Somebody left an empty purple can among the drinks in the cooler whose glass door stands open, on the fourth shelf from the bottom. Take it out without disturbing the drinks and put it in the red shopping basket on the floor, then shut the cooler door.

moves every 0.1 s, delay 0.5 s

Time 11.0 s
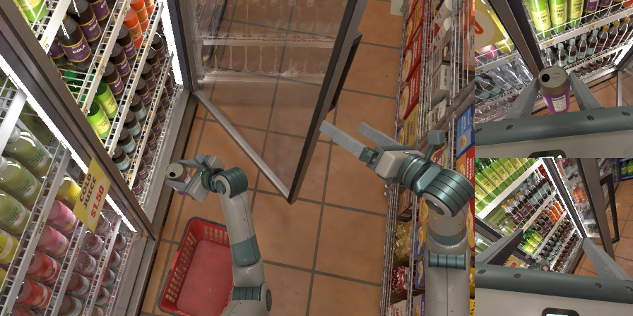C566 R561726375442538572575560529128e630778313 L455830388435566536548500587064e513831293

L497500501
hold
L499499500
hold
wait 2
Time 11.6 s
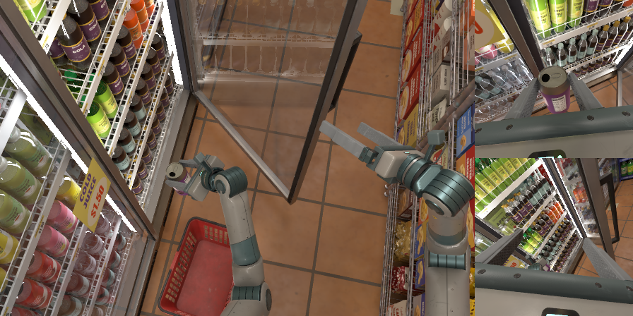C566 R561726374442538572575560529128e630778313 L455831388435566536548500587064e513831293

R500500499 L500500499
R500503499e498506500 L500503499e500503501
R500507499e498510500 L500507499e500507501
R499511498e498514500 L500511499e500512501
R499514498e499517500 L500514499e500516501
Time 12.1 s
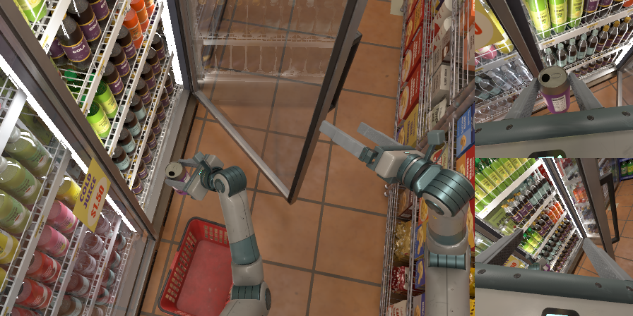C566 R561726374442538572575560529128e630778313 L454831389435566536548500587064e512831293

R499518498e500520500 L500518499e500519501
R500522499e500524500 L500522499e500523501
R500526499e500528499 L500526499e500525500
R500529499e501531498 L500529499e499527499
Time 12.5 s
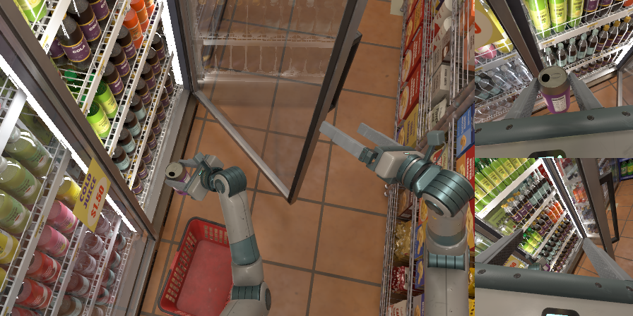C566 R561728375442538572575560529128e629781313 L454832389435566536548500587064e512833293

R500530499e501531498 L500530499e499527499
R500528498e501530498 L499528499e499527500
R500526498e500528499 L499525499e500526501
R499525498e500528499 L499525499e500526501
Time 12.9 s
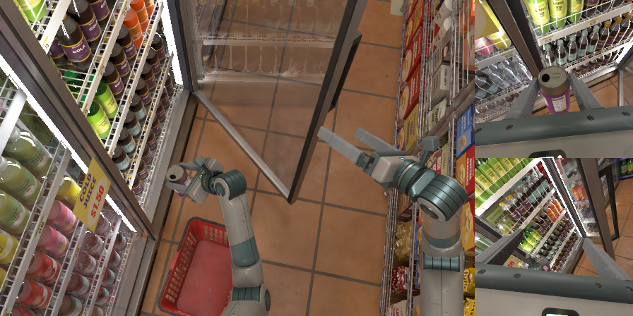C566 R561736374442538572575560529128e629788313 L454841389435566536548500587064e512840293

R499526499e500528499 L500525499e500526501
R499526499e500528499 L500526499e500526501
R500524499e500527500 L500525499e500525501
R500524499e500527500 L500525499e500525501
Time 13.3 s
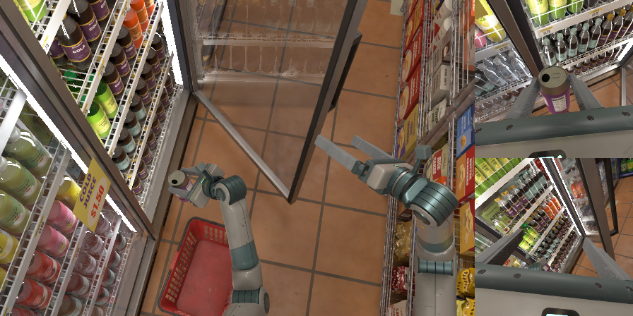C566 R561745374442538572575560529128e630798312 L454850389435566536548500587064e512850292

R500524499e500526500 L500524499e500525502
R500526499e500528499 L500525499e500526501
R500525499e500527500 L500524500e500525502
R500524498e500526500 L500524500e500525502
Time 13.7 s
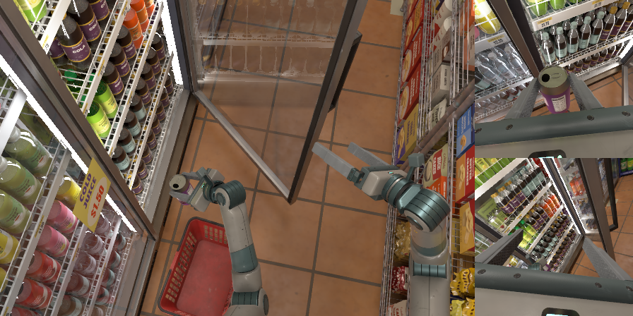C566 R561756374442538572575560529128e629808312 L454860388435566536548500587064e512859292

R499525498e500527500 L500525499e499526501
R499525498e500527500 L500525499e499526501
R499525499e500527500 L500525499e499526501
R500526499e500528499 L500526499e500526501
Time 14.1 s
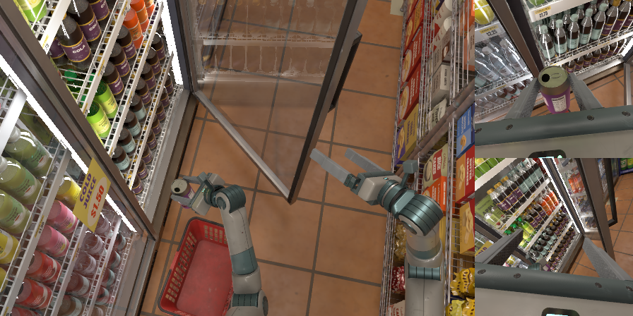C566 R561764375442538572575560529128e629817312 L454868388435566536548500587064e512868292

R500525499e500528499 L500526499e500526501
R500525499e500527499 L500525499e500526501
R500523499e500526500 L500523500e500525502
R500525499e500527499 L500525500e500525501
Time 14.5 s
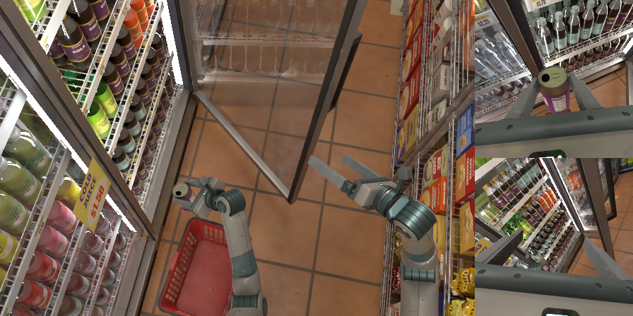C566 R561773374442538572575560529128e629826312 L454877388435566536548500587064e512877293

R500525499e500527499 L499525499e500525501
R500525499e500527499 L499525499e500525500
R500523499e500526500 L500523499e500525501
R499524498e500526500 L500524499e500525501
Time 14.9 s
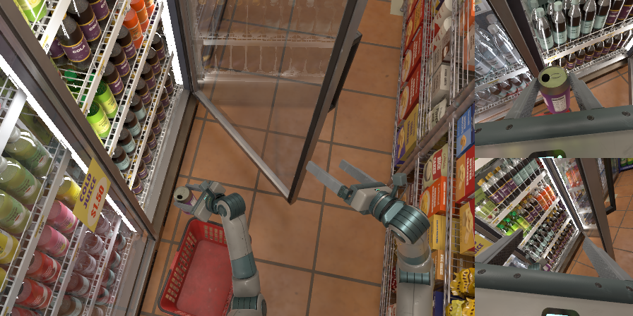C566 R561783374442538572575560529128e629835312 L454887388435566536548500587064e512886293

R499525499e500527499 L500525499e499526501
R499526499e500528499 L500526499e499526500
R500524499e500526500 L500524499e499525501
R500523499e500526500 L500523500e500525501
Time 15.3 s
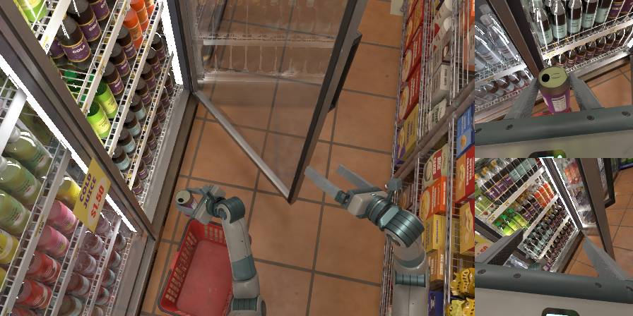C566 R561792374442538572575560529128e629844312 L454896388435566536548500587064e512895293

R500524499e500526500 L500523500e500525501
R500525499e500528499 L500525500e500525501
R500524499e500527499 L500524499e500525501
R500524499e500527499 L500525499e500525500
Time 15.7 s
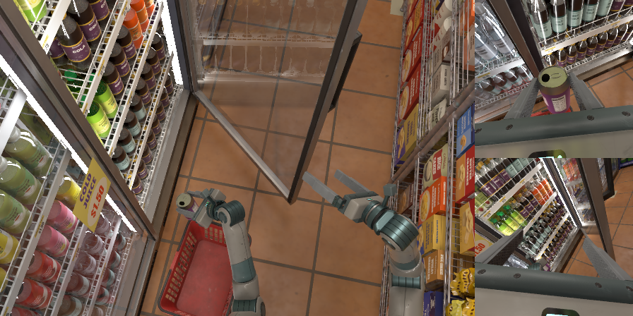C566 R561801374442538572575560529128e629853312 L454905388435566536548500587064e512904292

R499523498e500525500 L500523499e500525501
R499525499e501527499 L500525499e500526500
R500525499e501527499 L500525499e500526501
R500524499e500526500 L500523500e500525501
